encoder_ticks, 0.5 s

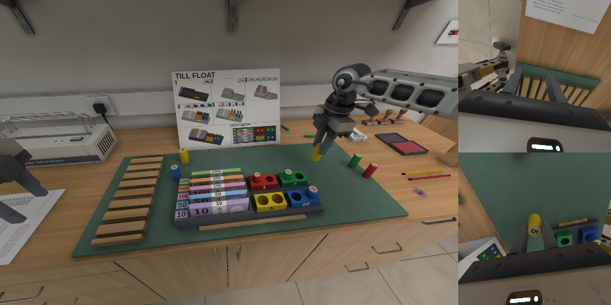R joints 98 57 -100 83 -85 87 -64, 497 -355 105, 0 0 -100, -100 1 0, 27. L joints 128 79 -122 117 98 -92 -55, 358 360 146, 0 0 -100, 100 -1 0, 48. Torso joints 432. Base. Camera 124 -11 434, 76 -10 -65, -13 -99 0
3164,2695,906,2993,1076,3036,1325,27,3507,2952,659,3377,3167,1002,1424,48,432,0,0,2048

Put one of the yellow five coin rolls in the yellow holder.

3230,2705,914,3259,1109,3072,1581,1,3506,2952,658,3378,3166,1003,1424,48,433,0,0,2048
